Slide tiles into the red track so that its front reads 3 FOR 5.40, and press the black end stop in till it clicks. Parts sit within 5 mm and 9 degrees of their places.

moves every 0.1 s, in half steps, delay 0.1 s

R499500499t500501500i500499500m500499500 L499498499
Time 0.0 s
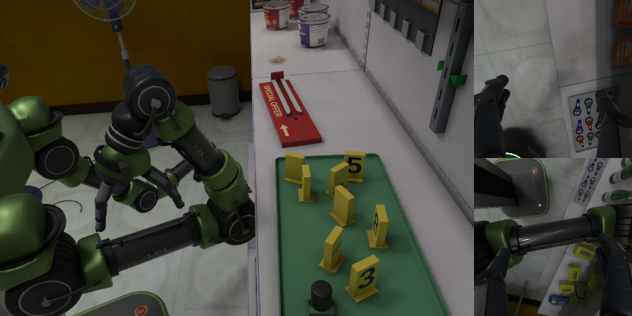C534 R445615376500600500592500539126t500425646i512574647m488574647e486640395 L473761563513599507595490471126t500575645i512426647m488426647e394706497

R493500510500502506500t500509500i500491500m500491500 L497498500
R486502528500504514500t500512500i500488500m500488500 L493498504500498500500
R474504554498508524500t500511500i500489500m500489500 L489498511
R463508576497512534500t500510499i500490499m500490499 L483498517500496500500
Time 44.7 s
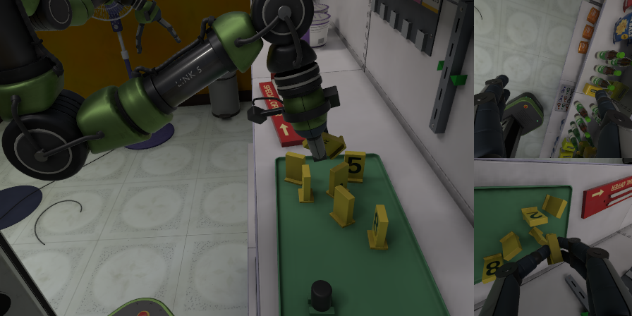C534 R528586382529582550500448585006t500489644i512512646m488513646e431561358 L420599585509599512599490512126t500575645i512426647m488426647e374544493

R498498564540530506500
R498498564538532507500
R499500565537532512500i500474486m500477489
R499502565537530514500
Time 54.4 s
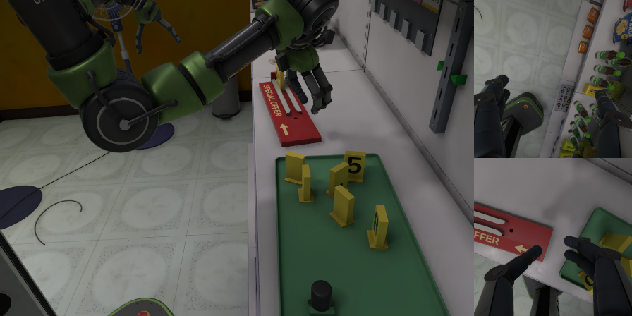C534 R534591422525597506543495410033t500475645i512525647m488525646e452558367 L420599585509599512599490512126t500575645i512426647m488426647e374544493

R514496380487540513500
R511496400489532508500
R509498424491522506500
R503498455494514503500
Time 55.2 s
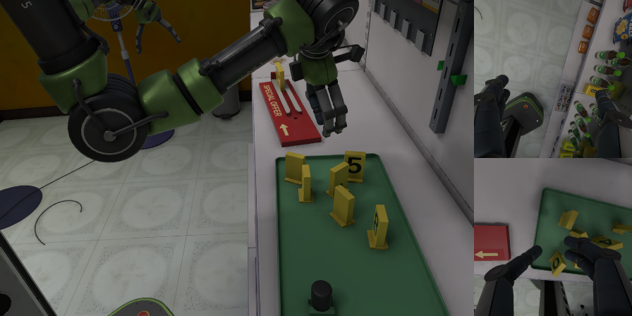C534 R536590402518598493522490403033t500475645i512525647m488525646e451559364 L420599585509599512599490512126t500575645i512426647m488426647e374544493

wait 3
R499500499
hold
hold
R511504489
R526510478
R543516464
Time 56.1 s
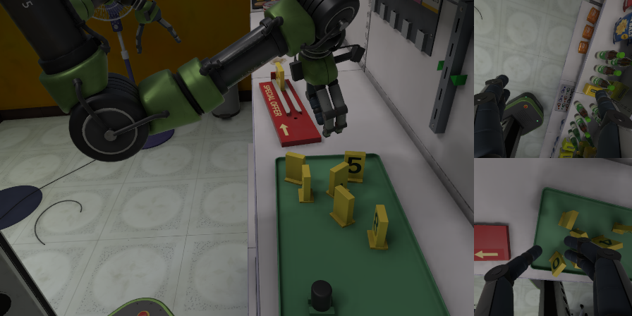C534 R537591401518598493522490403033t500475645i512525647m488525646e452558364 L420599585509599512599490512126t500575645i512426647m488426647e374544493

R554522455
R553534457
R543544464
R526550478
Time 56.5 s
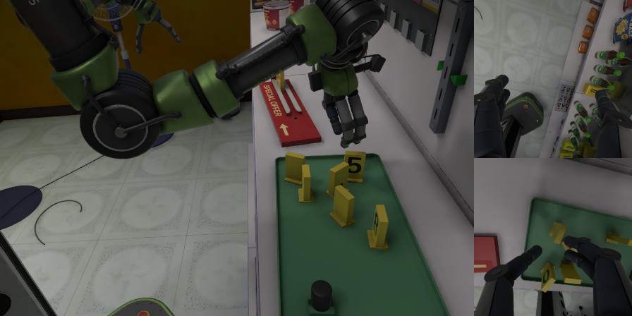C534 R546595395517598494522490403033t500475645i512525647m488525646e457557363 L420599585509599512599490512126t500575645i512426647m488426647e374544493

R513550487
R503544494
R497536497500498500500
R499524499
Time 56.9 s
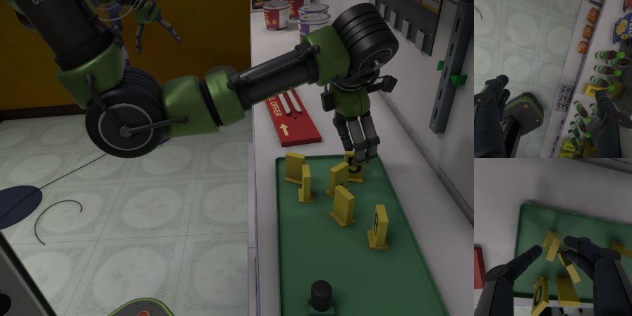C534 R548604393517598493522490403033t500475645i512525647m488525646e458557363 L420599585509599512599490512126t500575645i512426647m488426647e374544493

R499512499
hold
Rt500504500i500496500m500497500
Rt500505500i500495500m500496500
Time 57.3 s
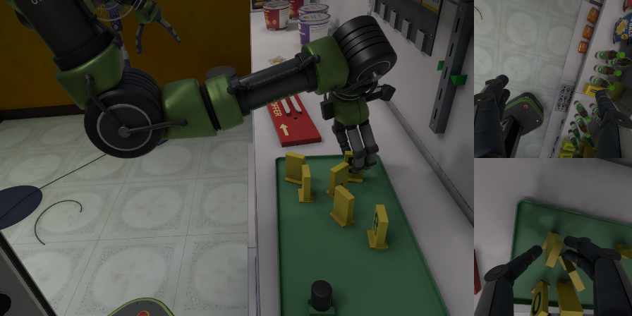C534 R548606393517598494523490403032t500475645i512524647m488524646e458557363 L420599585509599512599490512126t500575645i512426647m488426647e374544493

Rt500505500i500495500m500496500
Rt500505500i500495500m500496500
Rt500505500i500495500m500496500
Rt500505500i500495500m500496500
